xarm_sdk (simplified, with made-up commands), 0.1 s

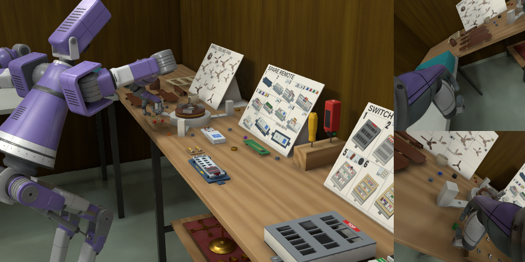R 502 -93 13, -1 0 -100, 82 -57 0, 11, tips 18 28 106, 18 65 108, 6 44 74, -10 40 66. L 290 443 127, 0 0 -100, -100 9 0, 5, tips 17 -32 107, 18 -61 108, 7 -44 74, -10 -40 66. Base. Camera -983 -1658 696, 71 62 -34, 65 -76 -3
right.set_servo_cartesian([502.1, -93.2, 12.8, -179.8, 0.4, 55.5])
right.set_gripper_position(95)
right.move_thumb(17.8, 28.5, 105.9)
right.move_index(17.7, 64.7, 107.7)
right.move_middle(6.3, 43.6, 74.0)
right.move_ring(-9.9, 40.3, 66.2)
left.set_servo_cartesian([290.2, 442.7, 127.2, 179.8, -0.3, -95.2])
left.set_gripper_position(44)
left.move_thumb(17.3, -32.5, 106.8)
left.move_index(17.9, -61.4, 108.0)
left.move_middle(6.5, -43.6, 74.1)
left.move_ring(-9.8, -40.2, 66.0)
base.move(0.0, 0.0, 0.0)

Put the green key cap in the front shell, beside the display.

right.set_servo_cartesian([502.1, -93.2, 3.8, -180.0, 0.3, 55.7])
right.move_thumb(17.8, 28.3, 106.0)
right.move_index(17.7, 64.8, 107.8)
right.move_middle(6.2, 43.6, 74.1)
left.set_servo_cartesian([290.2, 442.6, 127.3, 179.8, -0.3, -95.2])
left.set_gripper_position(45)
left.move_thumb(17.2, -32.6, 106.8)
left.move_index(17.6, -61.2, 107.9)
left.move_middle(6.5, -43.7, 74.4)
left.move_ring(-9.8, -41.0, 65.2)
base.move(-0.1, 0.1, 0.0)
